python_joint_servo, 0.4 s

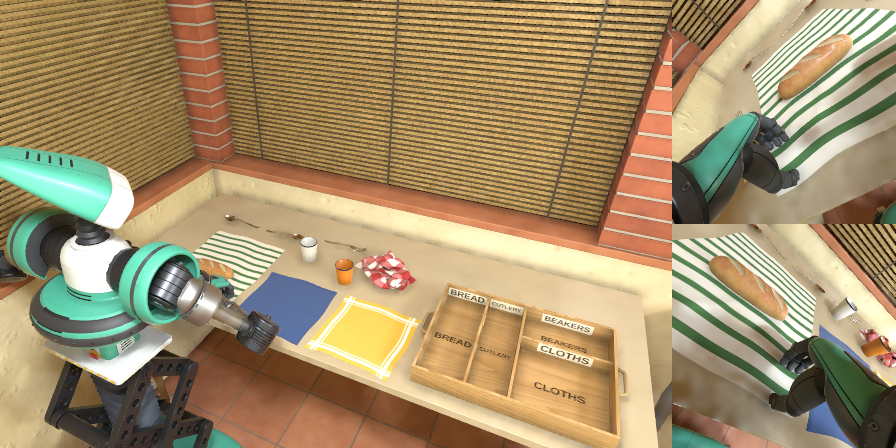R joints 34 33 -71 124 2 -90 76, 365 -31 815, 0 1 -100, 100 -3 0, 46, tips 15 17 125, 21 77 125, 4 77 125, -12 78 122, -28 80 110. L joints -8 59 -23 133 15 -64 54, 369 223 815, 1 0 -100, -100 1 -1, 46, tips 15 -16 124, 21 -77 125, 4 -77 126, -13 -78 122, -28 -80 109. Torso joints 283. Base. Camera -555 -961 1915, 76 37 -54, 44 -90 -1
right.servo_j([0.595, 0.585, -1.245, 2.157, 0.041, -1.574, 1.330])
right.gripper.move(0.046)
right.move_thumb(0.015, 0.017, 0.125)
right.move_index(0.021, 0.077, 0.125)
right.move_middle(0.004, 0.077, 0.125)
right.move_ring(-0.012, 0.078, 0.122)
right.move_little(-0.028, 0.080, 0.110)
left.servo_j([-0.131, 1.029, -0.393, 2.326, 0.254, -1.108, 0.941])
left.gripper.move(0.046)
left.move_thumb(0.015, -0.016, 0.124)
left.move_index(0.021, -0.077, 0.125)
left.move_middle(0.004, -0.077, 0.126)
left.move_ring(-0.013, -0.078, 0.122)
left.move_little(-0.028, -0.080, 0.109)
torso.move(0.283)
base.move(0.000, 0.000, 0.000)

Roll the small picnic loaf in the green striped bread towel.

right.servo_j([0.597, 0.582, -1.239, 2.143, 0.059, -1.569, 1.322])
right.gripper.move(0.039)
right.move_thumb(0.016, 0.025, 0.124)
right.move_index(0.021, 0.074, 0.125)
right.move_middle(0.004, 0.075, 0.125)
right.move_ring(-0.012, 0.072, 0.122)
right.move_little(-0.028, 0.074, 0.110)
left.servo_j([-0.122, 1.021, -0.401, 2.314, 0.257, -1.107, 0.934])
left.gripper.move(0.036)
left.move_thumb(0.016, -0.026, 0.123)
left.move_index(0.021, -0.072, 0.125)
left.move_middle(0.004, -0.074, 0.126)
left.move_ring(-0.013, -0.072, 0.122)
left.move_little(-0.028, -0.073, 0.109)
